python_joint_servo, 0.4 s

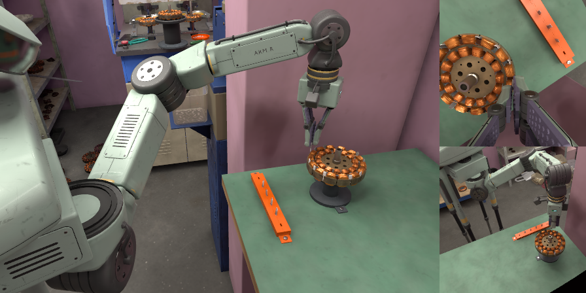R joints -50 116 78 81 -114 -105 -68, 754 47 148, 0 0 -100, -52 85 0, 1. Torso joints 587. Camera 226 -415 557, 43 73 -54, 85 -52 -3
arm.servo_j([-0.880, 2.020, 1.362, 1.409, -1.997, -1.826, -1.179])
arm.gripper.move(0.001)
torso.move(0.587)

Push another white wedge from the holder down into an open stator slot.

arm.servo_j([-0.889, 1.996, 1.371, 1.442, -1.980, -1.804, -1.192])
arm.gripper.move(0.000)
